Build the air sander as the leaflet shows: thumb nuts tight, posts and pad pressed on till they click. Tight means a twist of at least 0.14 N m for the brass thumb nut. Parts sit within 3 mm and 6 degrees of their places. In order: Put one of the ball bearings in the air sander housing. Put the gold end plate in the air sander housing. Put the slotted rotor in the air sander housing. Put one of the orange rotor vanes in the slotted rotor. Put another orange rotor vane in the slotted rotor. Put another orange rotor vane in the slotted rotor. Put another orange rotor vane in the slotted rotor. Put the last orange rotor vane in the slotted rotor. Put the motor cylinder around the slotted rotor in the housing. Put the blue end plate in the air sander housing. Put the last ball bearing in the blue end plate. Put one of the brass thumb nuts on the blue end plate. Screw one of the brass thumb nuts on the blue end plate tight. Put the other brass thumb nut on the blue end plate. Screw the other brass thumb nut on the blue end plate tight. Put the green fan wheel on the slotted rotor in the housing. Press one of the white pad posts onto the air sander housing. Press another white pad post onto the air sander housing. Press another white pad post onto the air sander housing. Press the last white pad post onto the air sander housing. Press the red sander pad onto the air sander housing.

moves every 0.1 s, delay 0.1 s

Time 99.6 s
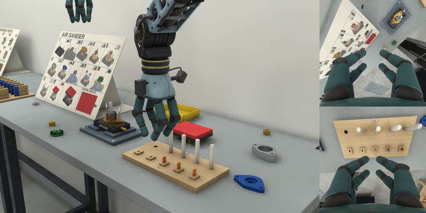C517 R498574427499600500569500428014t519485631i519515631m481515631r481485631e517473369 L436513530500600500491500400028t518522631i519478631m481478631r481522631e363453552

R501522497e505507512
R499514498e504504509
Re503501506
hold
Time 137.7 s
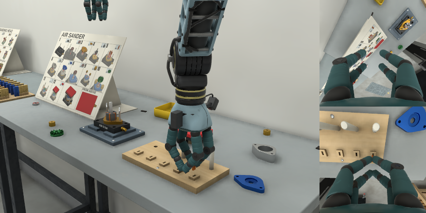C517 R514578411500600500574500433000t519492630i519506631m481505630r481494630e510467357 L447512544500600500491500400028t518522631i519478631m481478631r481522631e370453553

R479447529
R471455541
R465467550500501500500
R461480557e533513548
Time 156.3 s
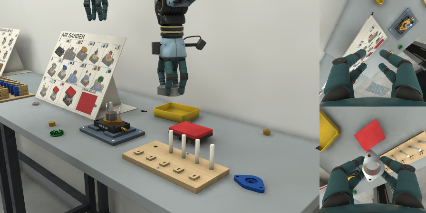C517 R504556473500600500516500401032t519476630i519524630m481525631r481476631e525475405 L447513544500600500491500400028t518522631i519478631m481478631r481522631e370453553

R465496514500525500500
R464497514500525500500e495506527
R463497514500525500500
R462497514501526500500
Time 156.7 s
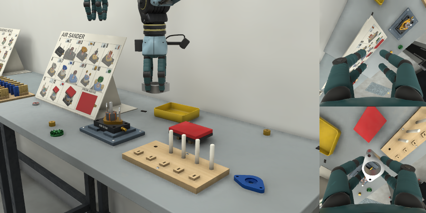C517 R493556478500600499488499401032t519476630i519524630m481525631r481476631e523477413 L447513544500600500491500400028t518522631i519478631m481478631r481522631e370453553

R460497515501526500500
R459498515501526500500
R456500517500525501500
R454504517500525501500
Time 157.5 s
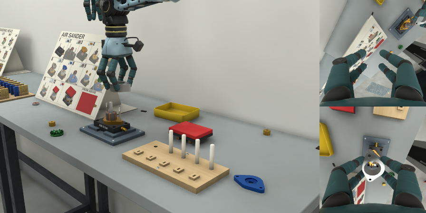C517 R466559489500600499436500423032t519476630i519524630m481524631r481476631e513488433 L447513544500600500491500400028t518522631i519478631m481478631r481522631e370453553

R491525502
R497519499
R500510498501501500500
hold
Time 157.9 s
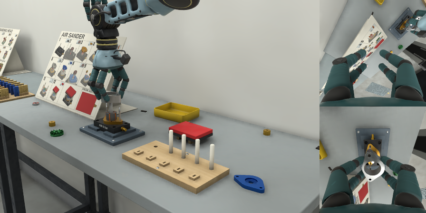C517 R462567490500600500430500429032t519476630i519524630m481525631r481476631e510492434 L446513544500600500491500400028t518522631i519478631m481478631r481522631e370453553

hold
hold
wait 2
R501500498
hold
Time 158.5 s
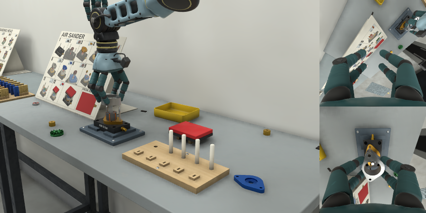C517 R462568490500600500430500429032t519476630i519524630m481525631r481476631e510492434 L446513544500600500491500400028t518522631i519478631m481478631r481522631e370453553

R501500498
hold
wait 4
R500499498499501500500
R500500499
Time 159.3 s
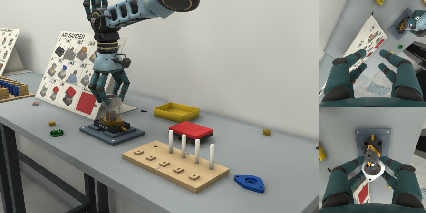C517 R463568490500600500430500429032t519476630i519524630m481525631r481476631e510492433 L447513544500600500491500400028t518522631i519478631m481478631r481522631e370453553

R500501499
R500501499499500500500
R500502498
R500504498
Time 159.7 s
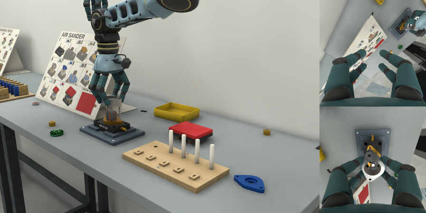C517 R463569490500600499429499429032t519476630i519524630m481525631r481476631e509492434 L447513544500600500491500400028t518522631i519478631m481478631r481522631e370453553

R500505498
R500506499
R500506499
R500507499
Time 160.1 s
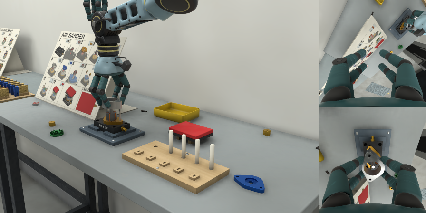C517 R463571490500600498429499429032t519476630i519524630m481525631r481476631e509493434 L447513544500600500491500400028t518522631i519478631m481478631r481522631e370453553

R500506498
R500506498
R500506498
R500507498
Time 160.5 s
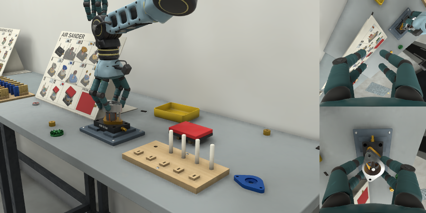C517 R463574490500600498429499429032t519476630i519524630m481525631r481476631e508494434 L446513544500600500491500400028t518522631i519478631m481478631r481522631e370453553

R500507498
R500507499
R500506499
R500506498
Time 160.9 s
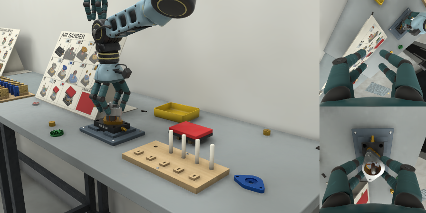C517 R463577490500600498429499429032t519476630i519524630m481525631r481476631e507496434 L447513544500600500491500400028t518522631i519478631m481478631r481522631e370453553

R499506498
R500506498
R500506499
R500505499
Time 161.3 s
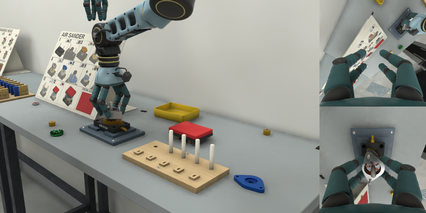C517 R463579490500600498429499429032t519476630i519524630m481525631r481476631e506496434 L446513545500600500491500400028t518522631i519478631m481478631r481522631e370453553

hold
R499502498
R500501498
R500501498
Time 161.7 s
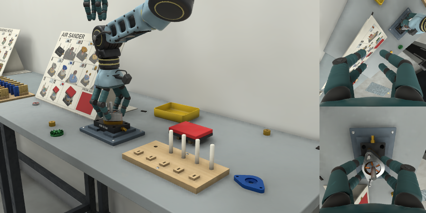C517 R463580490500600498429499429032t519476630i519524630m481525631r481476631e506497434 L447513544500600500491500400028t518522631i519478631m481478631r481522631e370453553

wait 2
R500500499t500516495i500473489m500472488r500527489
Rt500507498i500487496m500487496r500513496
Rt500499500i500501500m500501500r500499500
Rt500497500i500503500m500503500r500497500
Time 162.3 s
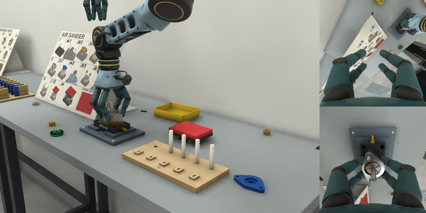C517 R463580490500600498429499429034t519475630i519525631m481526631r481475631e506497434 L446512544500600500491500400028t518522631i519478631m481478631r481522631e370453553

Rt500496500i500504500m500504500r500496500
hold
Ri500502500m500502500
hold
Rt500499500i500501500m500501500r500498500
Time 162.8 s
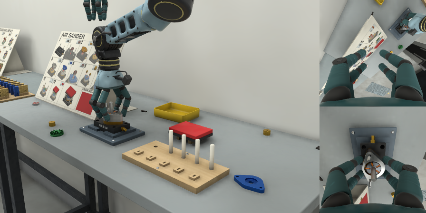C517 R463580490500600498429499429044t519470631i519530631m481530631r481470631e506497434 L446513544500600500491500400028t518522631i519478631m481478631r481522631e370454553

Rt500498501m500501500
Ri500501500
hold
Rm500501500r500499500
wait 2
R499492498
R499484498t500498500i500503500m500503500r500497500
R500471498e510485501
R501461498
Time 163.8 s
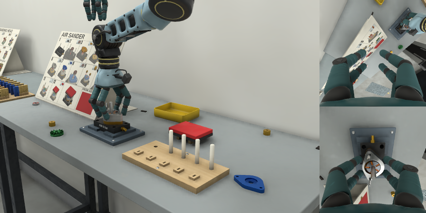C517 R463578490500600498429499429046t519469631i519531631m481532631r481469631e507495434 L446513544500600500491500400028t518522631i519478631m481478631r481522631e370454553

R504456496
R508457491
R519464481500501500500
R531472469
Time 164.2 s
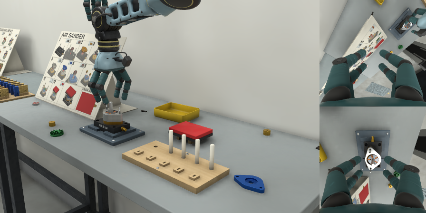C517 R464564489500600499429499429049t519468631i519533630m481533631r481467631e513489431 L446513545500600500491500400028t518522631i519478631m481478631r481522631e370454553

R545482457500502500500
R555490448
R561497442499502500500
R563502440499502500500
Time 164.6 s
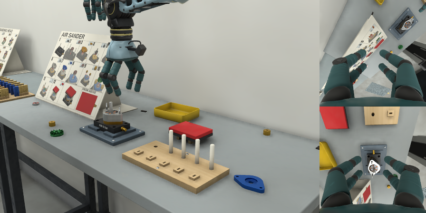C517 R479558476500600500428500431049t519468631i519533630m481533631r481467631e522483412 L447513544500600500491500400028t518522631i519478631m481478631r481522631e370454553

R564505439499503500500e508477422
R563505440
R563505440500503500500
R562505440500503499500
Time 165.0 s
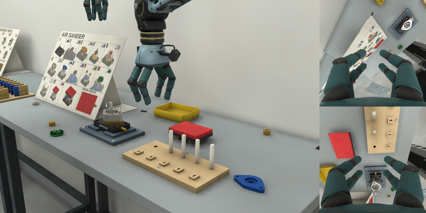C517 R500560457500600500426499432049t519468631i519533630m481533631r481467631e523476387 L447512544500600500491500400028t518522631i519478631m481478631r481522631e370454553

R563506440500503499500
R563506440500503499500
R563507440
R562509441500503499500
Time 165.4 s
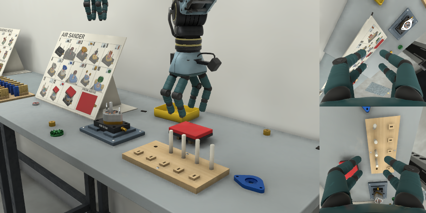C517 R520562437499600500424500435049t519468631i519533630m481533631r481467631e517470368 L447512544500600500491500400028t518522631i519478631m481478631r481522631e370454553

R560515443
R556522447499502499500
R546531456499502499500
R535538466
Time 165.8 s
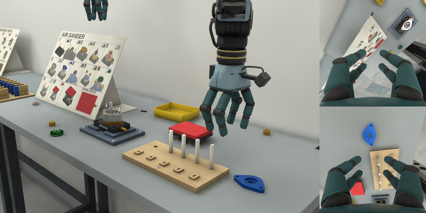C517 R540567419500600500423500437049t519468631i519533630m481533631r481467631e514468362 L447512544500600500491500400028t518522631i519478631m481478631r481522631e370454553

R521540479500501499500
R511537489e509512518
R503529496
R500519499
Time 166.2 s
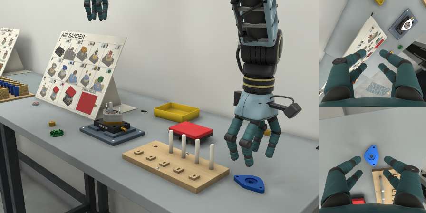C517 R548580412499600500422500438049t519468631i519533630m481533631r481467631e516472367 L447512544500600500491500400028t518522631i519478631m481478631r481522631e370453553

R498510500
hold
hold
R499500500
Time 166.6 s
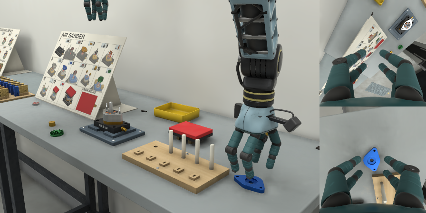C517 R548584412500600500422500438049t519468631i519533630m481533631r481467631e517473369 L447512544500600500491500400028t518522631i519478631m481478631r481522631e370453553

hold
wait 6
R498499501
hold
hold
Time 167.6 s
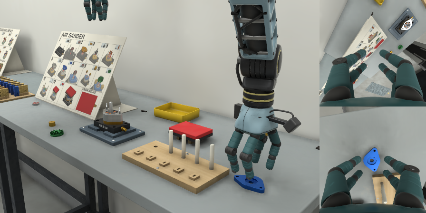C517 R548584412500600500422500438049t519468631i519533630m481533631r481467631e517473369 L447512544500600500491500400028t518522631i519478631m481478631r481522631e370453553

R498499500
hold
hold
R499505501
R499511502
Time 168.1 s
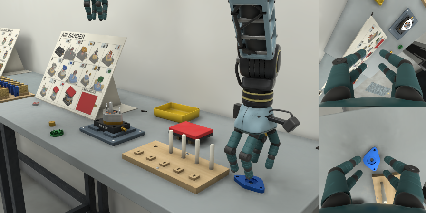C517 R548584413500600500422500438049t519468631i519533630m481533631r481467631e517474369 L447512544500600500491500400028t518522631i519478631m481478631r481522631e370453553

R499517502
R499519502
R499517500
R499512500
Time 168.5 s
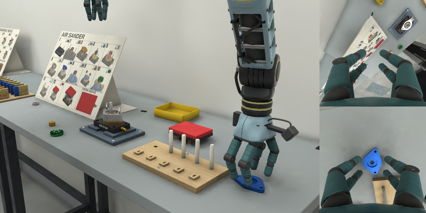C517 R548590413500600500422500438049t519468631i519533630m481533631r481467631e518477373 L447512544500600500491500400028t518522631i519478631m481478631r481522631e370453553

R498507500
hold
hold
Rt500506500i500495500m500494500r500505500
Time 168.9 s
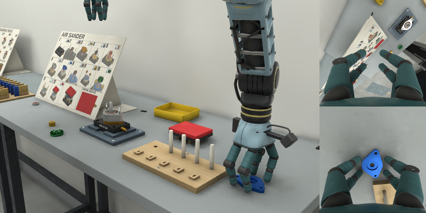C517 R548592413500600500422500438049t519468631i519533630m481533631r481467631e518478374 L447512544500600500491500400028t518522631i519478631m481478631r481522631e370453553

Rt500512500i500489500m500488500r500512500
Rt500512500i500488500
Rt500512500i500489500m500489500r500511500
Rt500501500i500499500m500499500r500500501
